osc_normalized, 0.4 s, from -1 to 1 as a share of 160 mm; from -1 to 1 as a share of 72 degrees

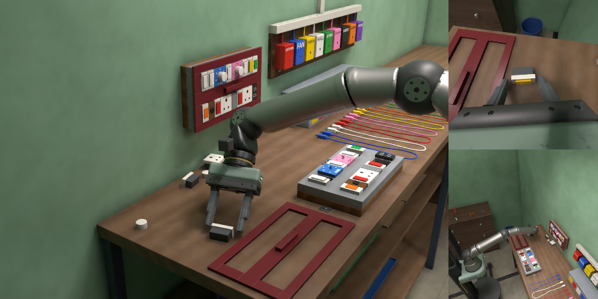R 700 225 22, -18 64 -75, 96 28 0, 58. Base. Camera 199 909 546, 55 -74 -39, -81 -59 -1

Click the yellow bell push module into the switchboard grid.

[0.001, 0.013, -0.025, 0.000, 0.000, 0.000, -0.05, 0.000, 0.000, 0.000]
